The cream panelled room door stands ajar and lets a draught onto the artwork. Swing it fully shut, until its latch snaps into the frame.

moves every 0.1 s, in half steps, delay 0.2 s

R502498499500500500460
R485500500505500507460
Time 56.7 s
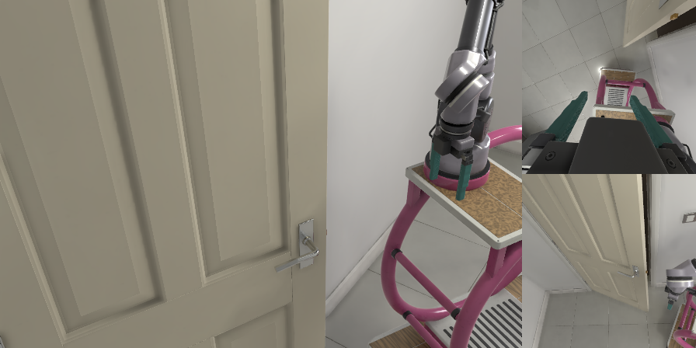C535 R596706525500600500457500590080e629595603

R460504502510500518460
R438506503516500526500
R429504502518500531460
R426504499519500533460
R426504501519500533460
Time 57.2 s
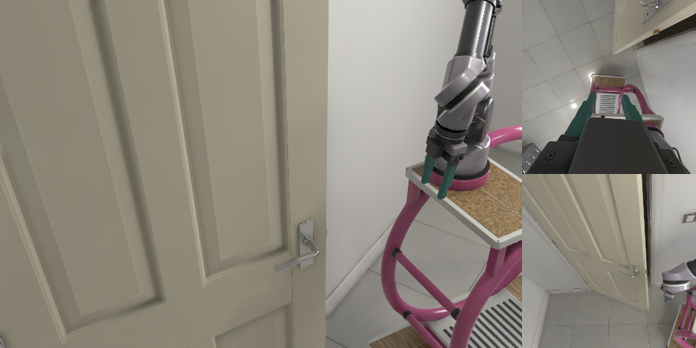C535 R586707525487599508458487590040e627595599

R426504501518500531500
R426502501518500531500
R426502501521500532500
R428500500521500532500
R428500500519500533500
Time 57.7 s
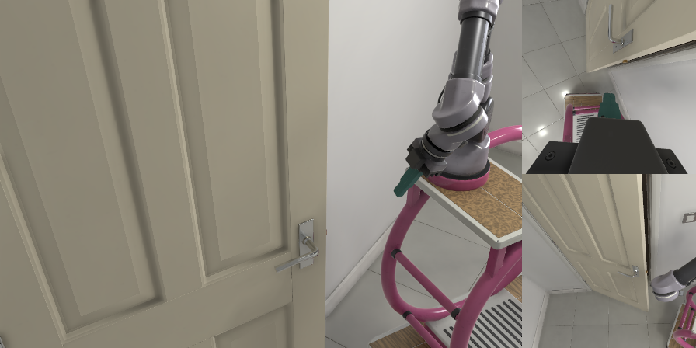C535 R567709525460589523465462585000e621597586

R429498502519500533500
R429498502519500533500
R428498500518500531500
R428496500518500531500
R431496502519498533500
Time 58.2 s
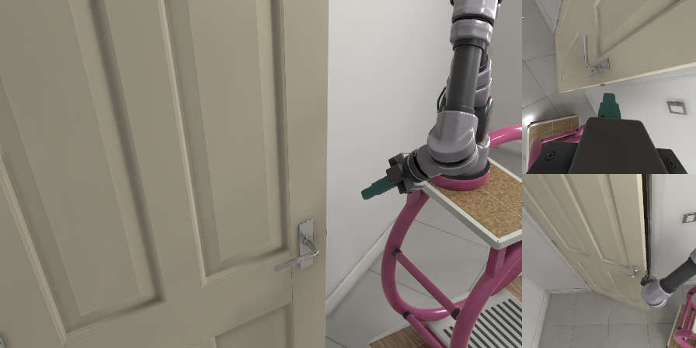C535 R547709525437568537480440577000e613601571

R431494502519498533500
R433492501518500531500
R441492499516500526500
R454494500513500520500
R474494500508500514500
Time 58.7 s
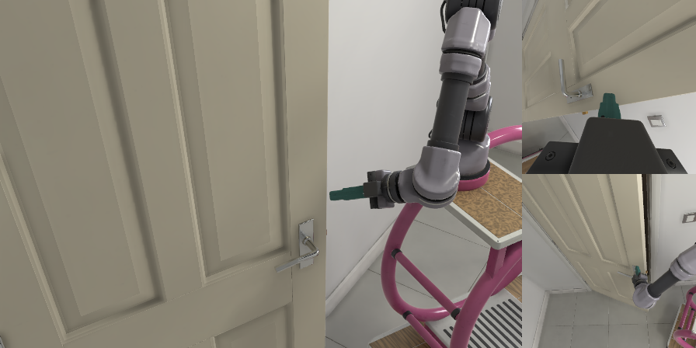C535 R529708524421542546499425566000e607608556

R492496501
hold
hold
hold
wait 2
R503496501
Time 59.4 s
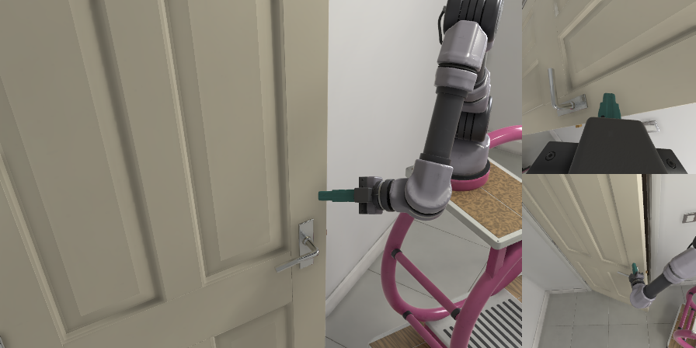C535 R524708524418533548505422562000e605612549

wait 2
R502498504
R497498512
R492498523
R489498529
R488498527
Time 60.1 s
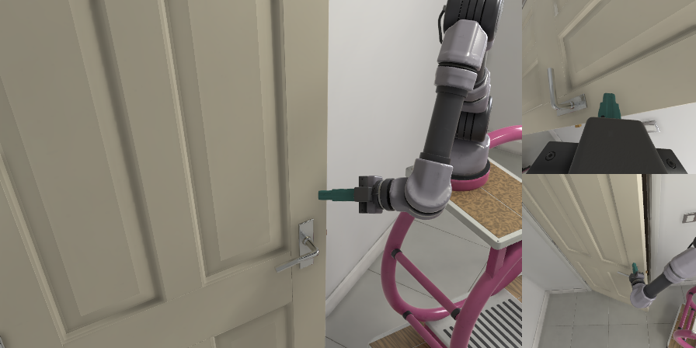C535 R523707525418533548505422562000e605612550

R486498528
R487498530
R486498532501498502500
R483498540
R473498553
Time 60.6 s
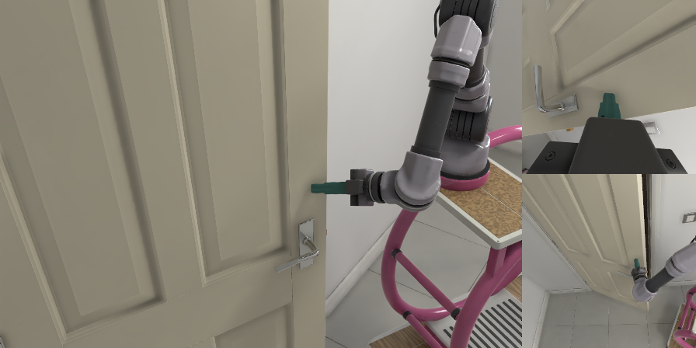C535 R520707532418533547505422562000e604610553

R468498562500502500500
R459498572
R454496579500502500500
R450496581
R447498579500502500500
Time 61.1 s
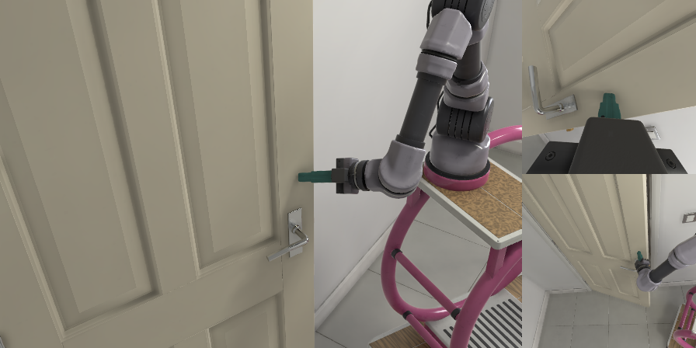C535 R512708545418532547505422562000e601608559

R446498576
R445498574500502500500
R444496572500502500500
R441496571
R443496566
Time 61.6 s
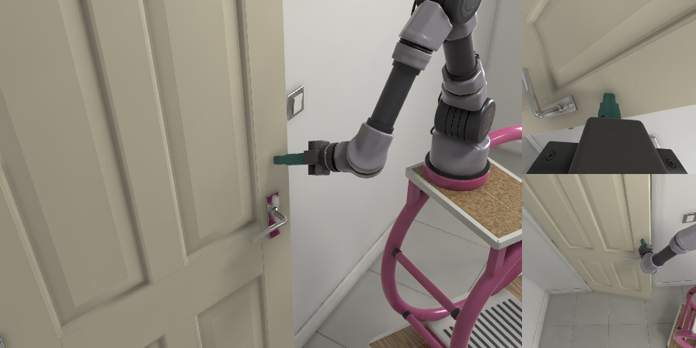C535 R497708565418533548505422562000e595607566

R446498561500502500500
R450498550
R454498544
R460496539
R464496533
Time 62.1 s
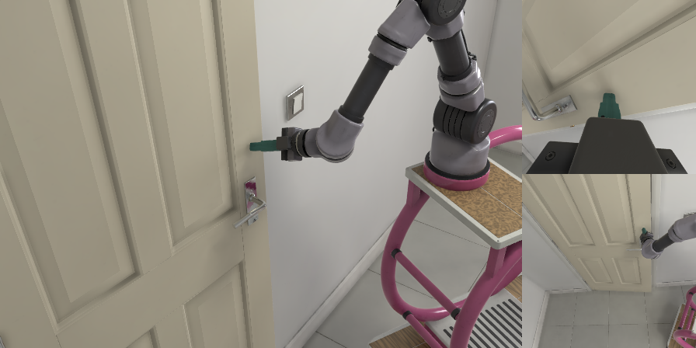C535 R482708581419533549506422562000e588608570

R469498529
R474498525501502502500
R478498520501500502500
R481496517500496500500
R481496517
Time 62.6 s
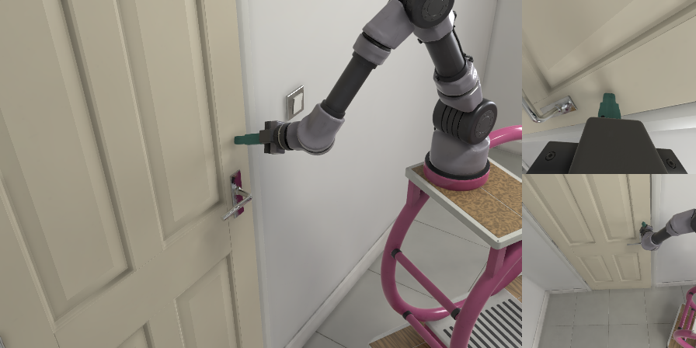C535 R472708590419533549506422562000e582610572

R477496518500496500500
R483496516
R492496508
hold
hold
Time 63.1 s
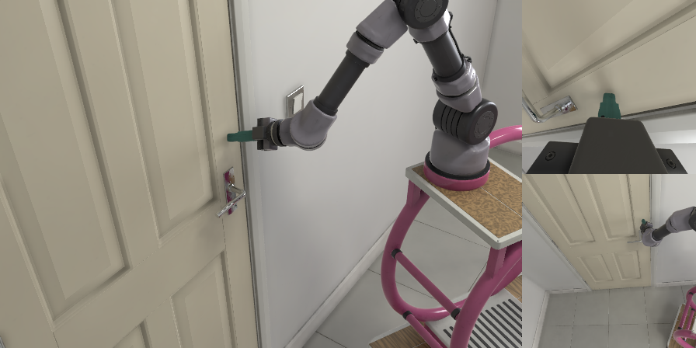C535 R468708593418533547504422563000e580611573

R524496485501500502540
R552496464501500502540
R580496444500500500540
R593496438500500500540
R594498440500500500540
R585498446500502500540
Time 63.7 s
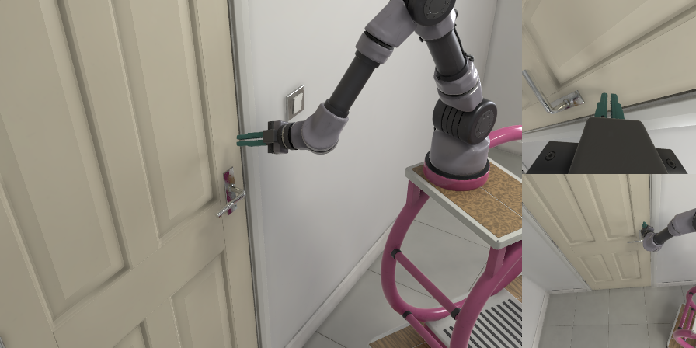C535 R477707587418533547504422562021e585609572

R561498460500502500500
R542500471
R522498486
hold
hold
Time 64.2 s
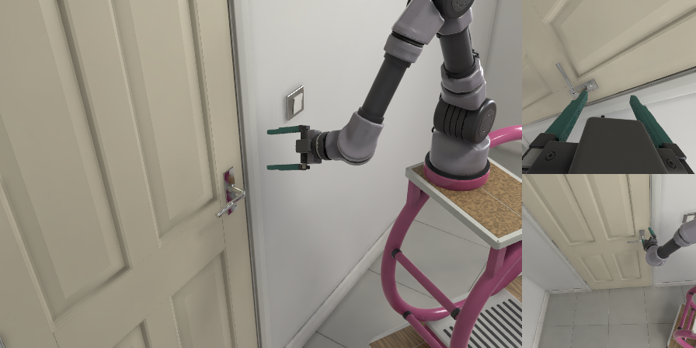C535 R495708575418533547505422562080e595606571

hold
hold
hold
hold
hold
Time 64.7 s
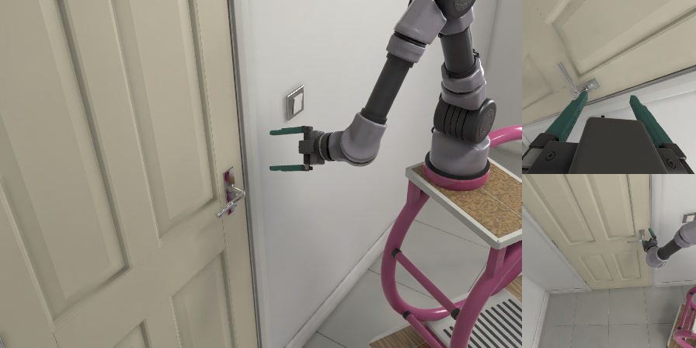C535 R496707574418533547505422562080e595606571

hold
hold
hold
hold
hold
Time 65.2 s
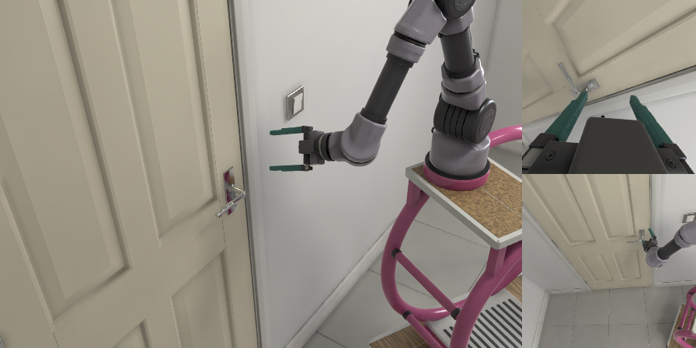C535 R496707574418533547505422562080e595606570

done
